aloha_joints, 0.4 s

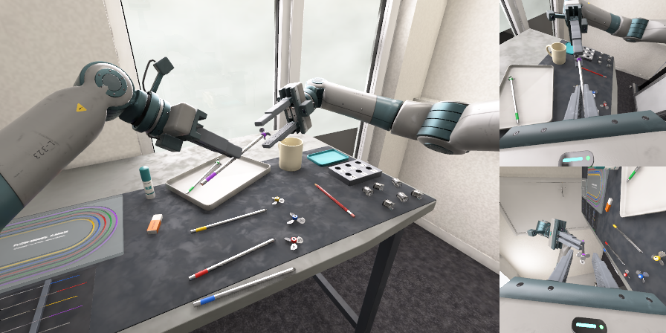R joints 59 39 -46 67 -43 91 -158, 649 -186 202, -25 95 -21, -16 -25 -95, 48. L joints 64 23 -56 95 -84 67 -12, 624 -82 191, -4 -81 -58, -94 -17 30, 7. Torso joints 689. Camera 197 164 409, 74 -49 -46, -57 -82 -3
[1.124, 0.406, -0.976, 1.650, -1.472, 1.163, -0.205, 0.05, 1.026, 0.686, -0.811, 1.165, -0.750, 1.590, -2.759, 0.37, 0.689]

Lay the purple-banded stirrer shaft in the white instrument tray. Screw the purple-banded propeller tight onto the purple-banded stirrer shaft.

[1.124, 0.407, -0.976, 1.650, -1.472, 1.162, -0.205, 0.00, 1.026, 0.683, -0.808, 1.161, -0.750, 1.596, -2.777, 0.19, 0.689]
